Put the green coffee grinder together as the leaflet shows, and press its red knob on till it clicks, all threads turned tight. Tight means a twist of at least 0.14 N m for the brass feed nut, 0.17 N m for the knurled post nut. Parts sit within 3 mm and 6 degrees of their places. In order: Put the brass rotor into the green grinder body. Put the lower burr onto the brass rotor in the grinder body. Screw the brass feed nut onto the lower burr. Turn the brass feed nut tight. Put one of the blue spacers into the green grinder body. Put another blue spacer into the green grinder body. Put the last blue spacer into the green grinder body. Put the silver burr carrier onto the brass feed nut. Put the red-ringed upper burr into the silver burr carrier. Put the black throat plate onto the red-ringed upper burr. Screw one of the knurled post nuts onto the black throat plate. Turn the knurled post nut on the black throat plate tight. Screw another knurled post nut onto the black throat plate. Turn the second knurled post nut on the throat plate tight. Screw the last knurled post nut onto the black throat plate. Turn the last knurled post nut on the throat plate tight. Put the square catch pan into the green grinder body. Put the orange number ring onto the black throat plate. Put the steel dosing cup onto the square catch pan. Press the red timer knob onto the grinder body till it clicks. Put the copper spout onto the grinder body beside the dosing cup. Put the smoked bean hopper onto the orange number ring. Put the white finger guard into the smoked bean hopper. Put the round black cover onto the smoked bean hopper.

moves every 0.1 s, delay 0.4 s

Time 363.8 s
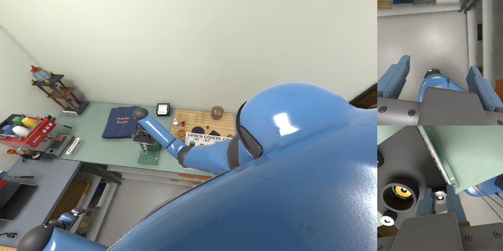C555 R439683355500600500592500460022e500642306 L371680243468594512537501593094e459654208 E462555

hold
hold
R500495500
R499487500
R502480502501500503500
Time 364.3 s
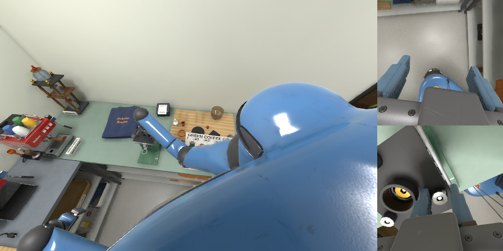C555 R440683356500600500591500459033e500642306 L370680243468594512537501593094e458654207 E462555

R508477506502501507500
R520483511501503509500
R535495518499503508500
R544505521498503506500
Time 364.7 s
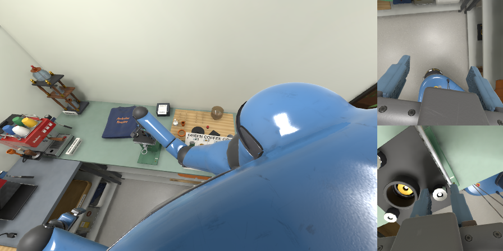C555 R440678356498600501591502459033e500642307 L371680243468594512537501593094e459654207 E462555

R546510522497503504500
R546512521496502503540
R545512519496502502540
R545513518496503501540
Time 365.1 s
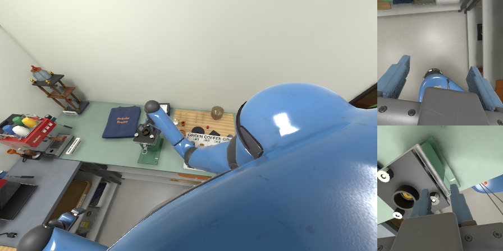C555 R453675363486599501588513455033e510646307 L370680243468594512537500593094e458654208 E462555

R546513517495503501540
R547514516495503501540
R547515515495502501538
R547516514494502500500
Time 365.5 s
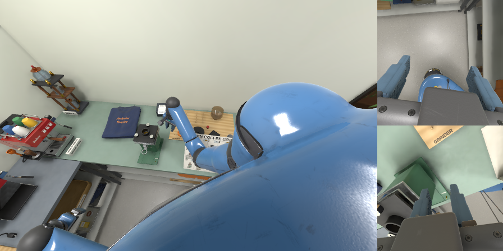C555 R474680372482598495586513450041e520647308 L370680243468594512537500593094e458654207 E462555

R547516513494503500500
R547516512495503500500
R547516512495503500500
R547517510494503500500
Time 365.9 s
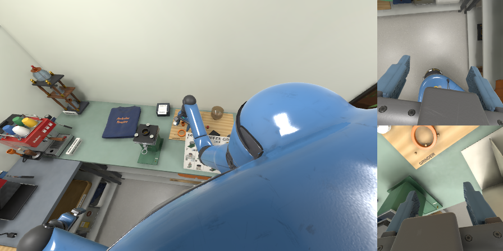C555 R495687379480597487584510446087e526647311 L370680243468594512537500593094e458654208 E462555

R548519509494503500500
R547520508495503499500
R546521506496504499500
R545524503496504499500
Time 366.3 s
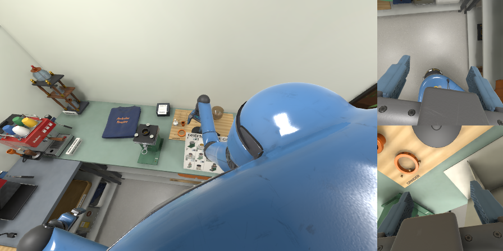C555 R516695384478595479581506442094e533645317 L370680243468594512537500593094e458654208 E462555

R544527501497503499500
R539530500498503499500
R532532498499503500500
R522529497500503500500
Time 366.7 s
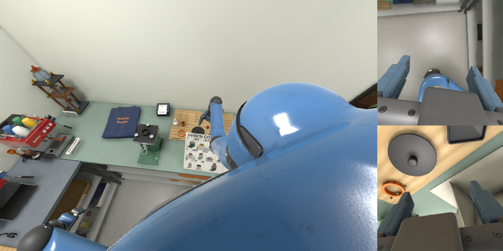C555 R536705387477594473578501437094e541641324 L370680242468594512537501593094e458654207 E462555

R512522498
R504513499501501499500
R501506499
hold
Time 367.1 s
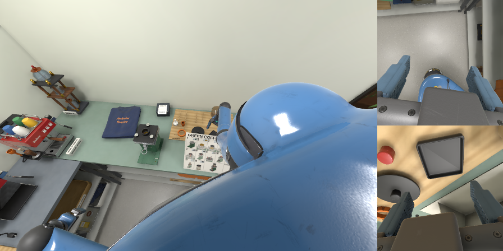C555 R551719386475593472575499433094e548636330 L370680242468594512537501593094e458654207 E462555

hold
hold
hold
R499507500
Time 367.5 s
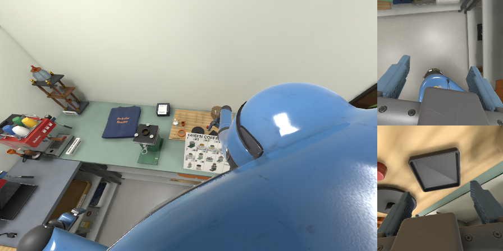C555 R552722386476593473574499433094e549636331 L370680243468594512537501593094e458654207 E462555

R499514499
R499515498500499500500
R499515499
R499512500501500500500
R500507500
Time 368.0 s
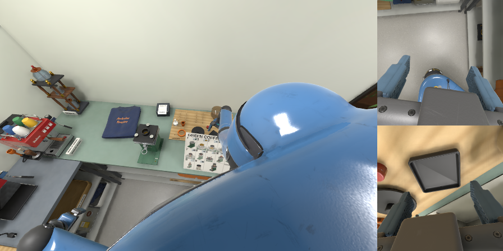C555 R552724386476593473574499433094e549634333 L370680243468594512537501593094e458654208 E462555

hold
R500500500
hold
R500500500500500500477
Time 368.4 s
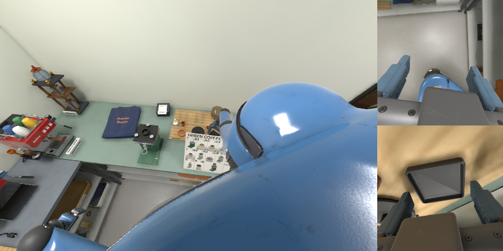C555 R551731385476593473575500433094e550630338 L370680242468594512537501593094e458654207 E462555

hold
hold
hold
hold
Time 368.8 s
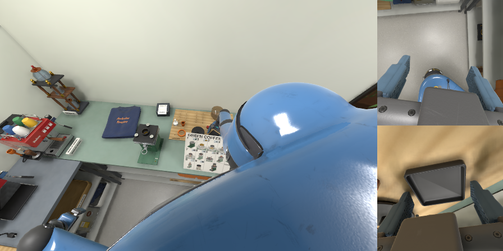C555 R551731385476593473574500433094e550629338 L370680243468594512537501593094e458654208 E462555

hold
R500498500
R498490501498500500494
R493480501497499500500
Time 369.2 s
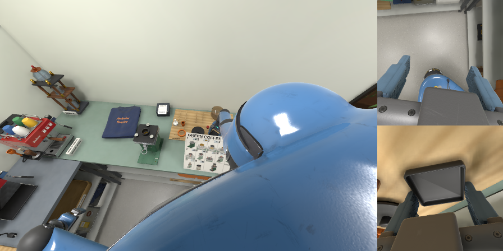C555 R551731385476593473574500433076e550629338 L370680242468594512537501593094e458654207 E462555

R479473502496498500500
R464471502495498500500
R455474503496498500500
R451479503
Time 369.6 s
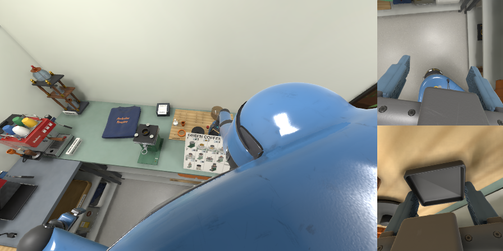C555 R551728386476593472575499433076e548632335 L370680242468594512537501593094e458654207 E462555

R450482501499499501500
R451484499500498501500
R451485495
R450486493501498501500
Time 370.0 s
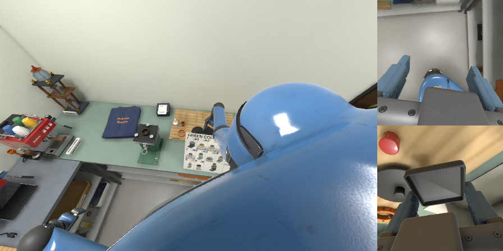C555 R535716387478591466577495436076e539636332 L370680243468594512537501593094e458654208 E462555

R450488490503498501500
R451489487504497500500
R453491483504496500500
R454493479504496500500
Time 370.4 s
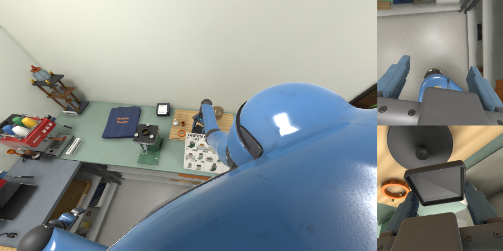C555 R512709386478591466578495438076e530639327 L370680242468594512537501593094e458654207 E462555

R457495474504495500500
R461498469504493500500
R465502464503491499500
R469507461502490499500
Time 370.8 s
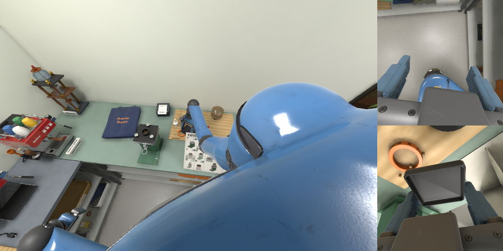C555 R491705379480593470581499442076e523643319 L371680243468594512537501593094e459654207 E462555

R474513459501490499500
R478519458499490500500
R483524458498489501500
R486529460497489501500
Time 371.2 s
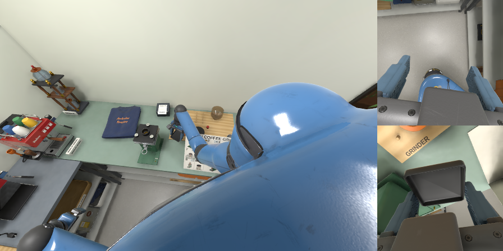C555 R474705365485595474588500452076e519647308 L370680243468594512537501593094e458654207 E462555

R489533465497490501500
R492534471497491501500
R496526483497494501500
R498516493498497501500
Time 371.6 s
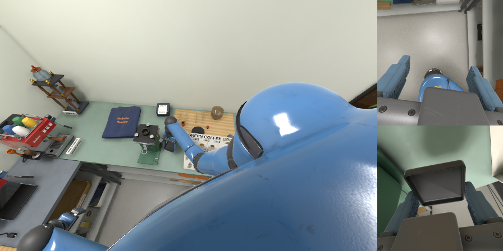C555 R465714346490595470594500467076e518650299 L370680243468594512537501593094e458654208 E462555

R499508498500498501500
R500504499
R501502500
R501501500
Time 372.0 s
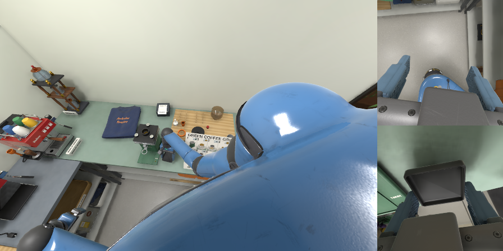C555 R462727335493593465598499478076e517649299 L370680243468594512537501593094e458654208 E462555

hold
hold
R500505500
R500509500
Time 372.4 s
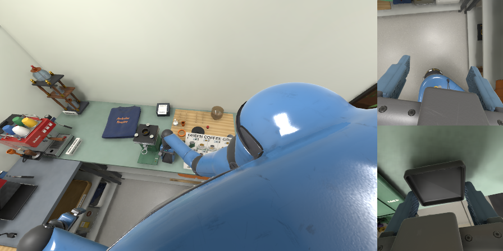C555 R462729335493593465598500479076e516649299 L370680243468594512537501593094e458654207 E462555

R500509500
R500506500500500500514
R500503500
hold
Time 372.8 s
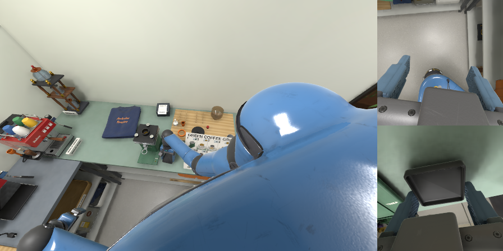C555 R462732335493593465598500479076e516649299 L370680243468594512537501593094e458654207 E462555

hold
hold
hold
R500498500
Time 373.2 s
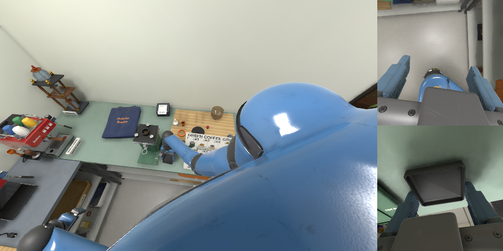C555 R462733335493593465598500479089e515649300 L370680243468594512537501593094e458654208 E462555

R500492500
R500487500502500500500
R500489501508500498500
R501494502513500497500
R501496502516500497500
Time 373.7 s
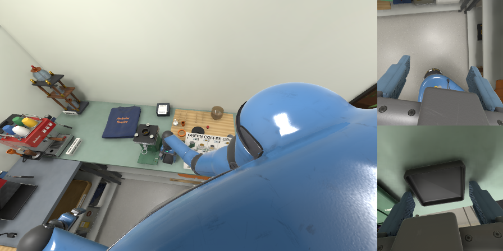C555 R462733335493593465598500479090e516649299 L370680243468594512537501593094e458654207 E462555

R500496501517500496500
R500496501517500496500
R500497500517500496500
R500498500517500496500
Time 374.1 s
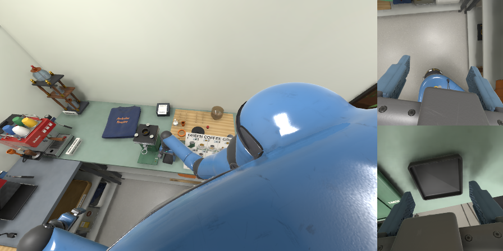C555 R462729336496598479598500479090e520651292 L370680243468594512537501593094e458654207 E462555

R500497500517500497500
R500497499517500497500
R500497499517500496500
R500496499517500496500
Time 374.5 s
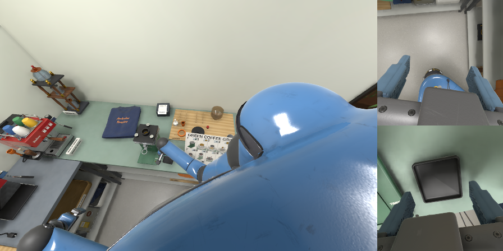C555 R462727336502600505598499479090e524653285 L370680243468594512537501593094e458654208 E462555

R500496499517500497500
R499496498517500497500
R499496497515500497500
R499497498511500497500
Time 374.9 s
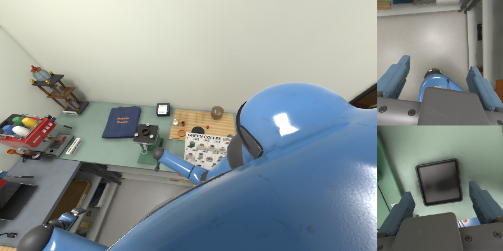C555 R462726336507595531598500479090e527654281 L370680243468594512537501593094e458654208 E462555

R500498499507500498500
R500498499
R500499499501500500500
hold
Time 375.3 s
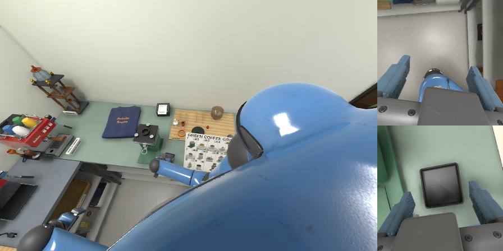C555 R462724335511584553598500479090e528654280 L370680243468594512537501593094e458654208 E462555

hold
hold
R501507500
R501514501
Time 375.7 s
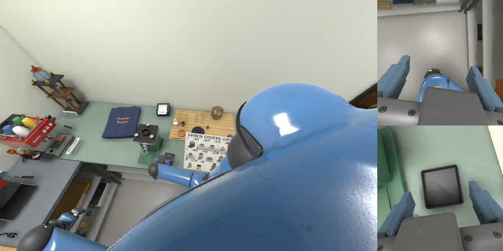C555 R461724334512581557598500479090e528654280 L370680243468594512537501593094e458654207 E462555

R500517501
R500516500
R501512500
R500507500
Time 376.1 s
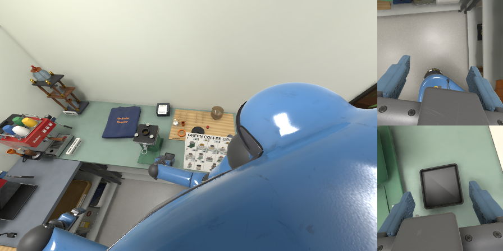C555 R462727335512581557598500479090e527654280 L370680243468594512537501593094e458654208 E462555

R500503500
hold
hold
R500500500500500500481
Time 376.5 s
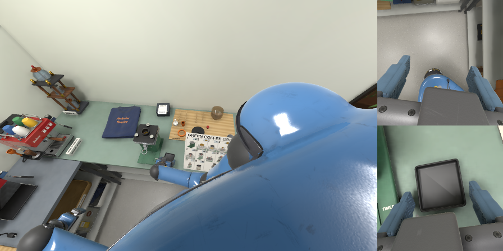C555 R462732335512581557598500479090e525653280 L370680243468594512537501593094e458654207 E462555

hold
hold
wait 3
R500498500
R499491499500500500494
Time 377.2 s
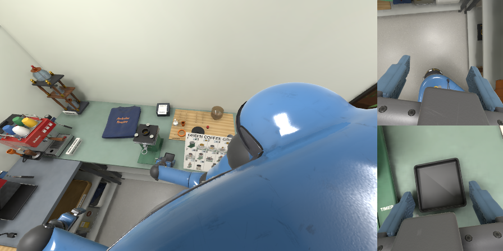C555 R462733335512581557598500479082e525653280 L370680243468594512537501593094e458654207 E462555

R496483498500499500500
R484479493499498499500
R470479489499497499500
R460484488499497499500
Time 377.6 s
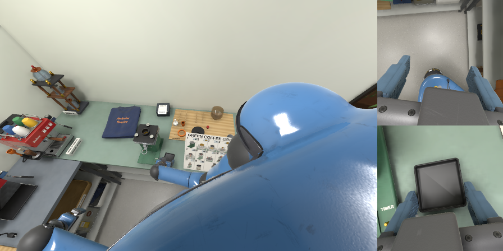C555 R462732335512581557598500479076e526653280 L370680243468594512537501593094e458654207 E462555

R455491490499497500500
R453495494500497500500
R454498499501497501500
R458504506501497501500
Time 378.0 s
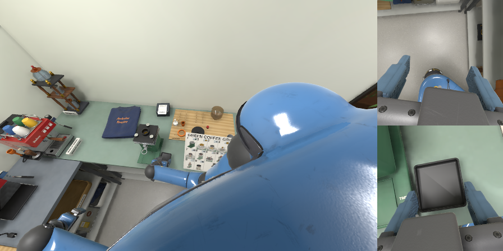C555 R452723331511582557599499483076e518652281 L370680243468594512537501593094e458654208 E462555

R466509512500497501500
R479508512500498501500
R493507509
R500505505
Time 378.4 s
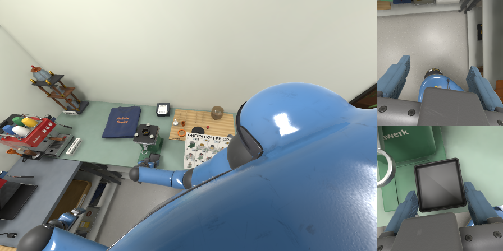C555 R432722330508581558599499487076e499646284 L371680243468594512537501593094e459654208 E462555

R501502503
R500500502
hold
hold
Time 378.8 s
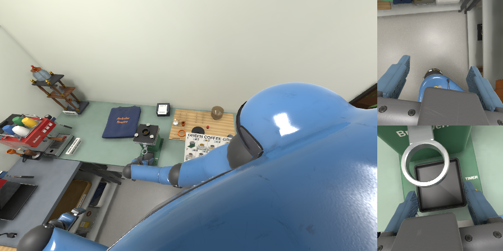C555 R424726334507581558599500489076e491642286 L371680242468594512537501593094e459654207 E462555

R500501500
R500502500500499500500
R500502500499498501500
R501504500
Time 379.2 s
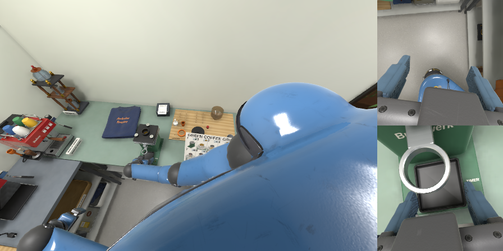C555 R424726335506581558599500489076e490641287 L370680243468594512537501593094e458654208 E462555

R501505500
R500504500
R500503500
hold
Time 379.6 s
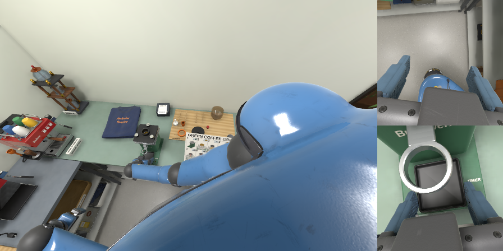C555 R424727335505582557600501491076e491642287 L370680243468594512537501593094e458654207 E462555

hold
R500500499500500500510
hold
hold
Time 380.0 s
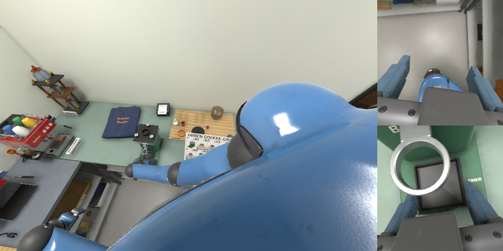C555 R424728335505582558600501491076e489641287 L370680243468594512537501593094e458654208 E462555

hold
R500499499
R499496493
R499492485
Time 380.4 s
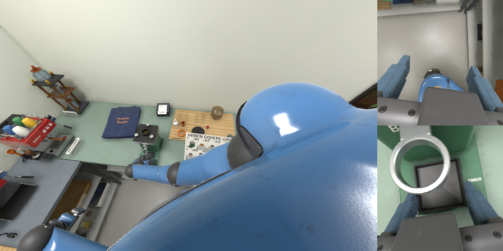C555 R424729335505581558600500491082e489641287 L370680242468594512537501593094e458654207 E462555

R500490483498495498500
R501489484496490495500
R506490489495488494500
R511492493495486493500
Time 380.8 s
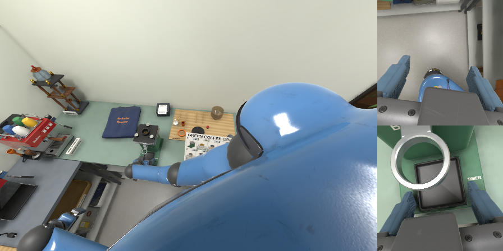C555 R424727333505581558600500491086e491642285 L371680242468594512537501593094e459654207 E462555

R516492498495484493500
R520492502494484493500
R523492505495484493500
R524492507495484493500
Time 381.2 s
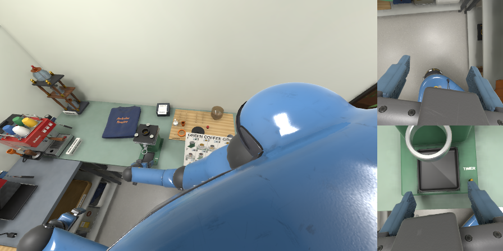C555 R426723327502585553600493506086e500647283 L370680243468594512537500593094e458654208 E462555

R525493509495484493500
R524493511495484494497
R524493512495484494500
R524493514494484494500
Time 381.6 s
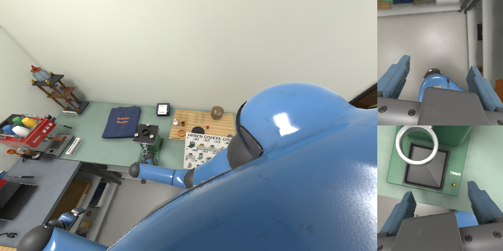C555 R435719327499589546593484532086e513651283 L370680243468594512537501593094e458654207 E462555

R523493516494484494500
R522493518494483494500
R520494521494484495500
R518494523494484495500
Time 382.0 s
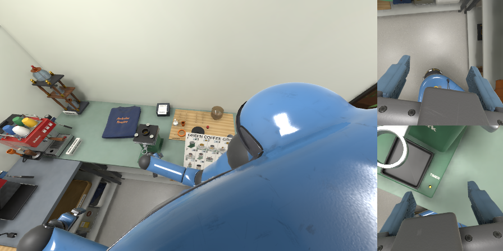C555 R446716332497593538581480556085e523653283 L370680243468594512537500593094e458654208 E462555

R516494525493484495500
R514494528493484495500
R512495531493484495500
R510495533492484496500
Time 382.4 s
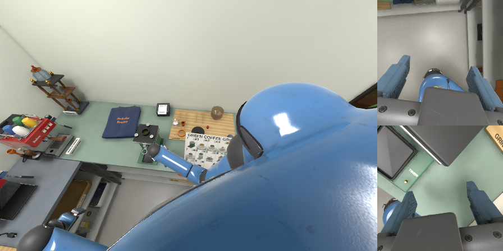C555 R455713341496596528563481576083e525653284 L370680243468594512537501593094e458654208 E462555

R509495534492484497500
R510495536492484498500
R511497536492484499500
R512498536492484500500
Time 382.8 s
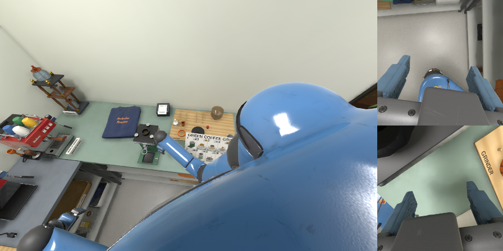C555 R461711354498599515540487591083e520651292 L370680243468594512537500593094e458654208 E462555

R514499536493484503500
R516501535494484505500
R519504532496484507500
R521506529497484508500
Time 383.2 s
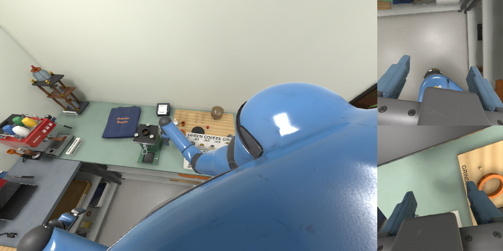C555 R465709370497600501516499599083e514646307 L370680243468594512537501593094e458654207 E462555

R522509526498485509500
R521512523499486511500
R519517518500487512500
R516519512501488512500
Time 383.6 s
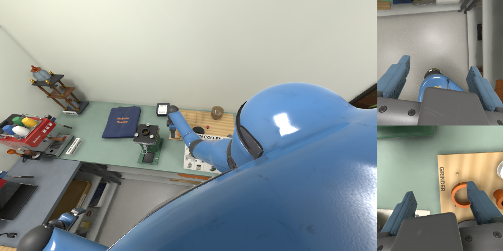C555 R473711385490599491491508599083e515640321 L371680242468594512537501593094e459654207 E462555

R510516506501492509500
R504512502501496505500
R501507500500498502500
R500503499500499501500
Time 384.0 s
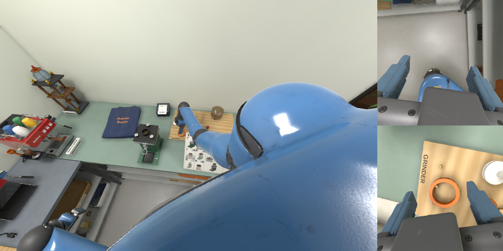C555 R481717394475596485469507595083e519634332 L370680243468594512537501593094e458654207 E462555

hold
hold
hold
R500506498501500500500
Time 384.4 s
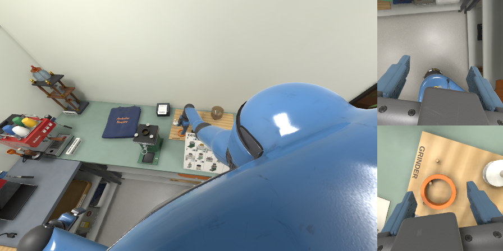C555 R483722395469594484463504593083e520632335 L370680243468594512537501593094e458654207 E462555

R500513496
R501516496502500501500
R501515497
R501513496501500500500
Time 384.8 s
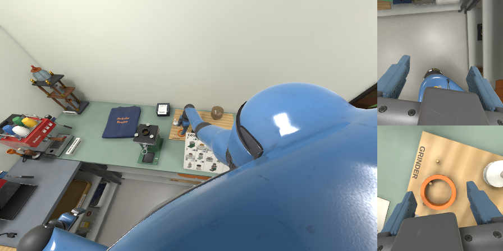C555 R483722395469594484463503593083e520632335 L370680243468594512537501593094e458654207 E462555

R500507499
R500503500
hold
hold
